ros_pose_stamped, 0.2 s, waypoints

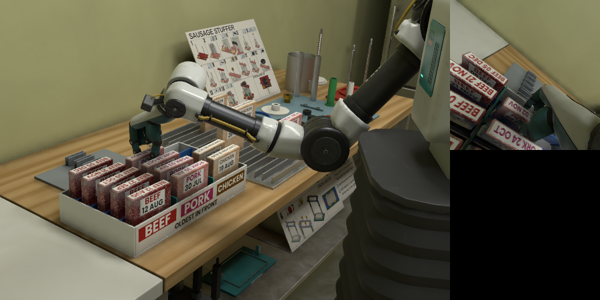R 590 -264 108, -1 1 -100, 86 -50 -1, 11, tips 15 28 124, 15 64 126, 7 45 63, -10 43 56, -22 42 51. Base. Camera 327 910 638, 6 -92 -39, -99 -9 6
pose: {position: {x: 0.5896, y: -0.2645, z: 0.1080}, orientation: {x: -0.867, y: -0.499, z: 0.001, w: 0.005}}
gripper: {position: 0.0112}
thumb: {thumb_x: 0.0148, thumb_y: 0.0283, thumb_z: 0.1241}
index: {index_x: 0.0152, index_y: 0.0639, index_z: 0.1256}
middle: {middle_x: 0.0069, middle_y: 0.0453, middle_z: 0.0627}
ring: {ring_x: -0.0101, ring_y: 0.0433, ring_z: 0.0556}
little: {little_x: -0.0219, little_y: 0.0418, little_z: 0.0506}
base: {forward: 0.0000, left: 0.0000, turn_left: 0.000}

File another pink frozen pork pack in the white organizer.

pose: {position: {x: 0.5909, y: -0.2646, z: 0.1150}, orientation: {x: -0.867, y: -0.499, z: 0.001, w: 0.006}}
gripper: {position: 0.0197}
thumb: {thumb_x: 0.0148, thumb_y: 0.0214, thumb_z: 0.1241}
index: {index_x: 0.0152, index_y: 0.0719, index_z: 0.1256}
middle: {middle_x: 0.0069, middle_y: 0.0433, middle_z: 0.0657}
ring: {ring_x: -0.0101, ring_y: 0.0413, ring_z: 0.0596}
little: {little_x: -0.0219, little_y: 0.0398, little_z: 0.0546}
base: {forward: 0.0002, left: 0.0000, turn_left: 0.000}
